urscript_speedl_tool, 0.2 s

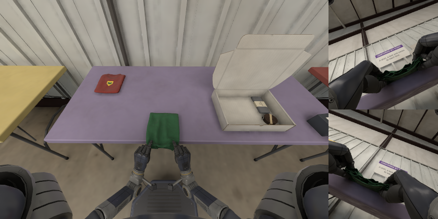R 54 641 250, -34 8 94, 0 -100 9, 0, tips 16 46 123, 15 63 126, 6 44 64, -10 41 57, -22 41 52. L -73 639 251, 35 9 93, -1 100 -9, 0, tips 14 -48 123, 15 -64 127, 7 -45 63, -10 -43 56, -22 -42 51. Base. Camera 642, 0 79 61, 100 0 0

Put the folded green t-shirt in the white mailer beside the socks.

speedl(in_tool([0.000, 0.008, 0.001, 0.00, 0.00, 0.00]), a=5) # right
rq_move(255) # right
set_thumb([0.000, 0.000, 0.000]) # right
set_index([0.000, 0.000, 0.000]) # right
set_middle([0.000, 0.005, -0.006]) # right
set_ring([0.000, 0.000, 0.000]) # right
set_little([-0.002, 0.004, -0.005]) # right
speedl(in_tool([0.000, 0.000, 0.000, 0.00, 0.00, 0.00]), a=5) # left
rq_move(255) # left
set_thumb([0.000, 0.000, 0.000]) # left
set_index([0.000, 0.000, 0.000]) # left
set_middle([0.000, 0.000, 0.000]) # left
set_ring([0.000, 0.000, 0.000]) # left
set_little([0.000, 0.000, 0.000]) # left
set_base([0.000, 0.000, 0.00])
